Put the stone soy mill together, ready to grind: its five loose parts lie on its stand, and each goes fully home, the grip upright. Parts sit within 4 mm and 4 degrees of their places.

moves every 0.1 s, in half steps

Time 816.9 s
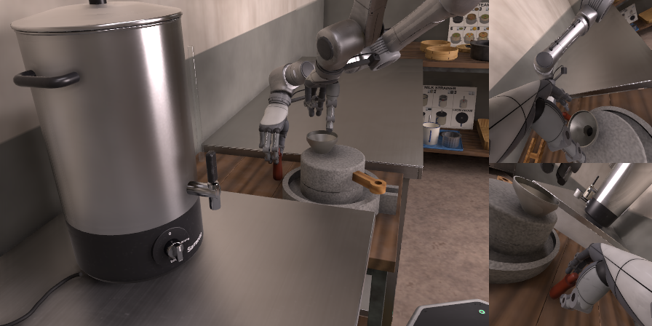C525 R514625535498600491457491410041t514522634i526579635m507580635r489543572e603566599 L542588507500600501520501402101t509508634i525390636m506390635r489457571e570463443

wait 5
R501496497
hold
R501496497
hold
hold
Rt500502500i500498500m500498500 Lt500498500i500501500m500502500
R504500498t501505500i500495500m500495500 L504496498t501495500i500504500m500505500
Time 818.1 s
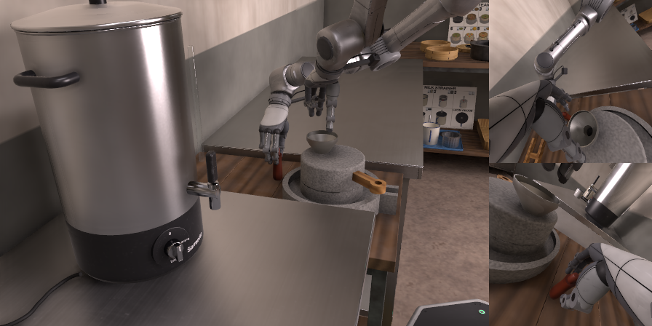C525 R514625535498600491457491410041t514522634i526579635m507580635r489543572e603566598 L542588507500600501520501402101t509508634i525390636m506390635r489457571e570463443

Rt501508500i500492500m500492500 Lt501492500i500507500m500509500
Rt502510500i500490500m500490500 Lt502490500i500509499m500510500
Rt502510500i500490500m500489500 Lt502489500i500510499m500511500
Rt501508500i500495500m500495500 Lt502489500i500510500m500511500
Rt500499500i500498500m500500499 Lt502489500i500510500m500511500
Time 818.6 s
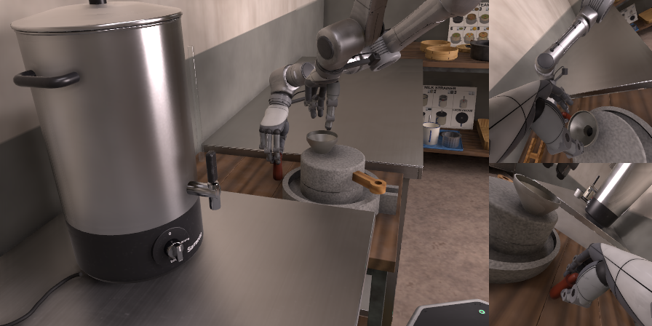C525 R514626535498600491457491410021t515531635i526569636m507568636r489543572e603566598 L542588507500600501520501402071t512493634i525405635m506405635r489457571e570463443

Rt500507498i499496498m499497498r500500498 Lt502489500i500511500m500511500
Rt501514495i498492497m499493497r500500497 Lt501491500i500511500m500505500
Rt502520494i498490497m499492497r500500497 Lt500497500i500505500m500505500
Rt502519494i498490497m500493497r500500497 Lt500498500i500504500m500504500
R501496497t502519494i498489497m500492497r500500497 Li500501500m500502500
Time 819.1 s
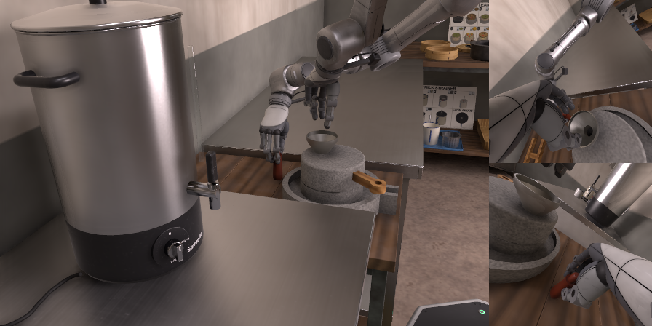C525 R514626535498600491457491410019t516532634i526568636m506567635r489543568e603566598 L542588507500600501520501402049t513482634i525417635m506417635r489457571e570463443

R501488497t501519494i498488496r500500497 Lt500492499i500505499m500504499r500499498
R502478499498500501500t501518494r500500497 Lt500499500i500501500m500501500r500499500
R503466501493502499500t501519494r500501497 L503492496506500499500t500495500i500503500m500503500
R503456501487504497500t501519494r500501497 L501488493512498496500t500503501i500498501m500499501r500500501
R504452498480506496500t501519494r500501497 L497482486517496494500
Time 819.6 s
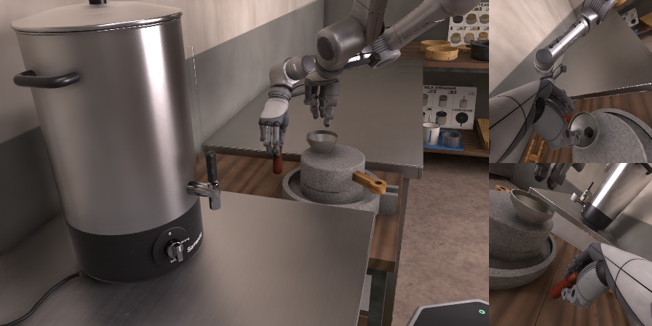C525 R514619535498599486456486411019t516532634i526568635m506567635r489544563e603564601 L542587507501600505521505402041t514477634i525420635m506420635r489456571e568463439

R504454496472508494500t501519494 L495478480525494492500
R504456496467510492500t501519494r500501498 L492478475529494490500t500501500
R506458495465510493500t501519494 L490480471530494489500
R507460492465510493500t501519494r500502499 L488482472531494491500
R510460488465510493500t501519494 L490484471530494489500
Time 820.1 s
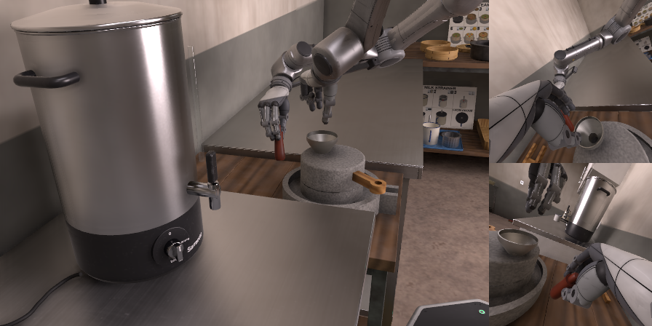C525 R515608533501592460447467422019t516532634i526568635m506567635r489545560e608565602 L540582502507596527527525407045t514480634i525419636m506418636r489456571e561476407

R512460488465510493500t501519494 L489486470530496489500
R511462486466510495500t501519494 L488488468531494491500
R512464483466510495500t501519494m500493498 L488488468531494491500
R513464482465510493500t500519494 L489490470530494489500
R514466479465510493500t500519494 L488492468530494489500
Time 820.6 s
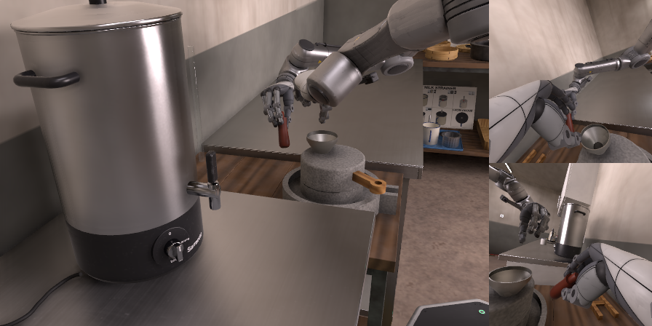C525 R518596528501572430437446444019t516532634i526568635m506567635r489547560e616572600 L536577495514582555535548420045t514480634i525419636m506418636r489456571e567511374

R514468478465510493500t500519494 L487492469532494488500e570680439
R514468478465510493500t500519494 L486492467532492488500e572662464
R515470477465508493500t500519494 L487492469531494491500e570642483
R515470472465508493500t500519494 L489492470531494491500e567628500
R517472471465510493500t500519494 L488492472532494488500e562612512
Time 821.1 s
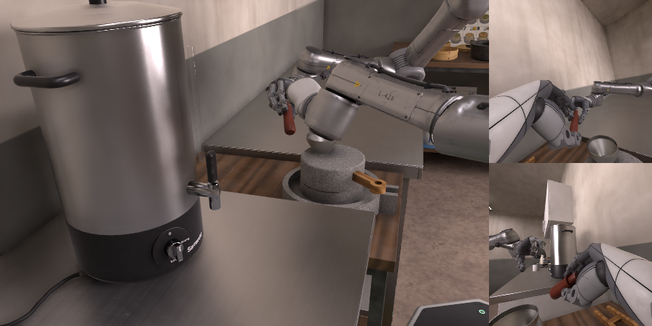C525 R521586521498546411429437469019t516532634i526568635m506566635r489547560e623581593 L532574487516562576545564438045t514480634i525419636m506418636r489456571e585549363

R515472472466510495500t500519494 L488494472532494488500e555598522
R516474470465510493500t500519494 L488494472533494490500e549586527
R515474468465510493500t500519494 L487494473531494491500e545574531
R514478466465510493500t500519494 L488494475530494489500
R515478463466510495500t500519494 L488492475530494489500
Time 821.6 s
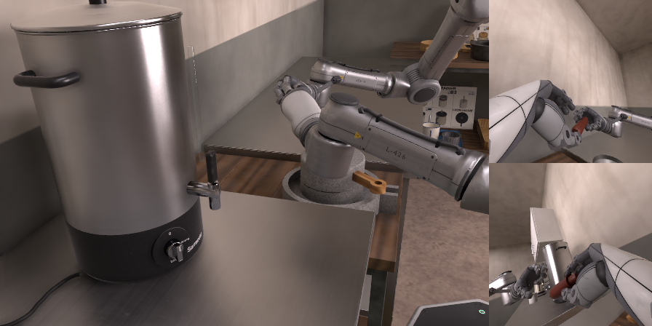C525 R524579513491518402423436495019t516532634i526568635m506566635r489547560e632591581 L528572480516540590553574458045t514480634i525419636m506418636r489456571e598570369

R515478463466510495500t500519494e527536442 L486492476531494491500e535560548
R512480465466510495500t500519494 L487494482531496491500e534560559
R510486466470510493500t500519494 L488498490529496490500e524548557
R506490472477508494500t499519494 L493498499521496492500e517534547
R506492481486504498500t499519494 L498498505513498496500
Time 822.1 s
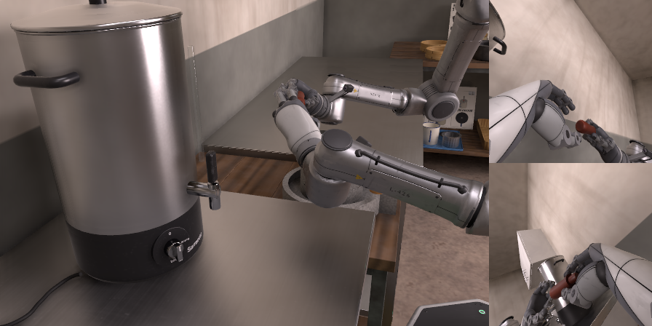C525 R526573503481488402420444522019t516532634i526568635m506566635r489547560e639599566 L523570476514511598562576483045t514480634i525419636m506418636r489456571e606584381

R505496491491502500500t499519494
Rt499519494
Rt499519494
Rt499519494
Rt499519494
Rt499519494
Rt499519494 L503498501
Rt499519494
Rt499519494
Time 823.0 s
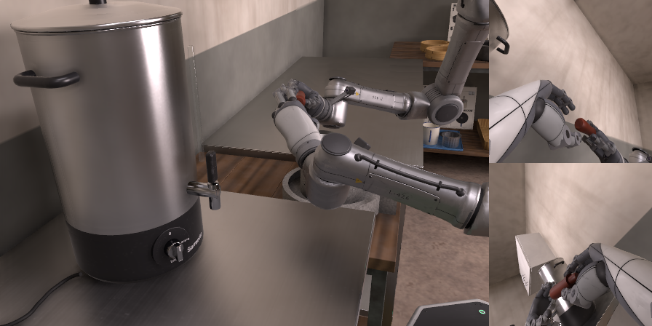C525 R526573502481484403420445525019t516532634i526568635m506566635r489547560e640600563 L523570477514508599563576485045t514480634i525419636m506418636r489456571e607585384

Rt499519494
Rt499519494
Rt499519494
Rt499519494 L502496504
Rt498519494 L503496510500498500500
Rt498519494 L504498518
Rt498519494 L506500526
Rt498519494 L506498530
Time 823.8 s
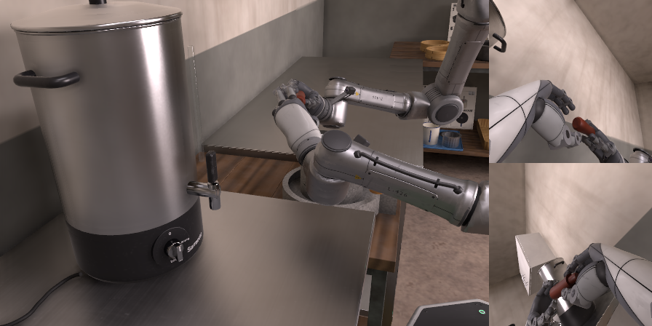C525 R526573502481484403420445525019t516532634i526568635m506566635r489547560e640600563 L524570481513508599563576485045t514480634i525419636m506418636r489456571e607586386

Rt498519494 L507498532498500501500
Rt498519494 L505500529
Rt498519494 L505500520
Rt498519494 L504500512
R504498498t498519494
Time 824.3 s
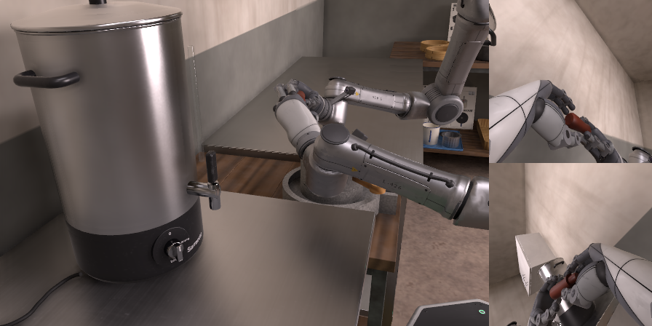C525 R526573502481484403420445525019t516532634i526568635m506566635r489547560e640600563 L524570488513509599563576485045t514480634i525419636m506418636r489456571e606586389

Rt498519494
Rt498519494
Rt498519494
Rt498519494 Lt501496500i500505500m500504500
Rt498519494 Lt501492500i500508500m500508500
Rt498519494 L503498501t502490500i500511500m500511500
Rt497519494 Lt502489500m501511500
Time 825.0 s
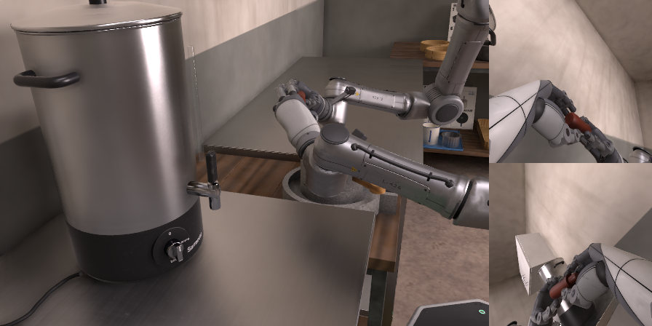C525 R527573502481484403420445525019t516532634i526568635m506566635r489547560e640600563 L524570488513509599563576485035t514475634i525424636m506424636r489456571e606586390

Rt497519494 Lt501496500i500506500m500506500
Rt497519494 Lt500500499i500502499m500501499
Rt497519494 Lt501490497i499506498m500504498r500500499
Rt497519494 Lt502479493i499510496m500509495r500500497
Rt497519494 Lt502479494i499509497m500509496
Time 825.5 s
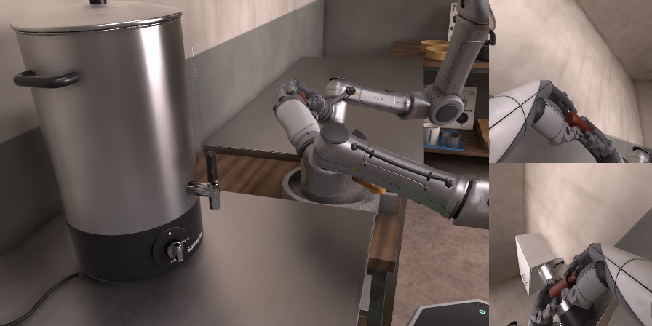C525 R527573502481484403420445525019t516532634i526568635m506566635r489547560e640600563 L524570488513509599563576485021t515469634i525431635m507432635r489456570e606586390

Rt498510498i499494499m500497499 Lt502481495i499510498r500500497
R503500501t500499500i500499500m500499500 Lt501481495r500500497
Ri500501500m500501500 Lt501482494r500500497
R503498501 Lt501482495i498510497r500500497
Rt500500499i500501500m500501500 Lt501482494r500499497
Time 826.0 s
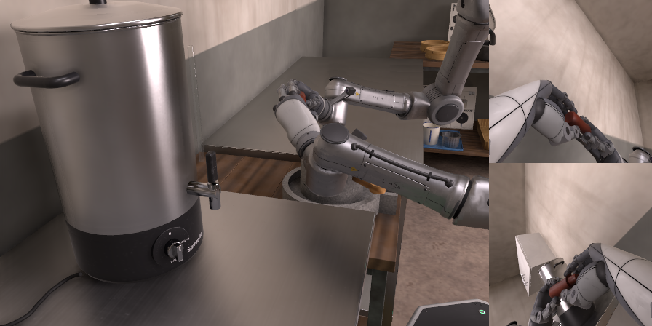C525 R527573503481484403420445525022t515530634i526570636m506568635r489547560e640600563 L524570488513509599563576485020t515469634i526431636m507433634r489456565e606586390

Rt500499500i500501500m500501500 Lt501482494r500499497
R504498503t499496500i500505500m500506500 L504498494t501482495r500499497
R504500512t499492500i500509499m500512499r500498505 L502496486t501482495r500499497
R507500523t499492500i500509500 L500494473t501482495
R508498534503500501500t499495500m500506500r500499506 L498492461498500501500t502482495m499507498r500499499
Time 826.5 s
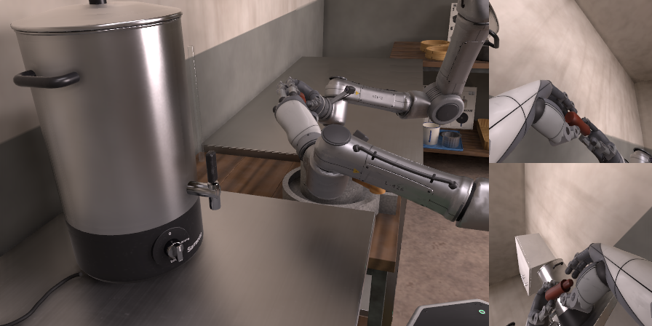C525 R527573507481484403420445525040t514522634i526579635m506579635r489545565e641600564 L524570484513510599563576485020t515469634i526431636m507433634r489454560e606586388

R506492535506500499500r500499506 L505486460493504504500t502482495
R505484529509500500500r500499505 L515480468487508509500t502482495e487470451
R507476519513502500500r500499504 L526478476481510512500t502480494i498511496m500508497
R507470510518502500500 L534476483477514516500t502477493i498512496m500509496
R511468508521502501500 L542476490473516518500t502475491i498513495m500510495
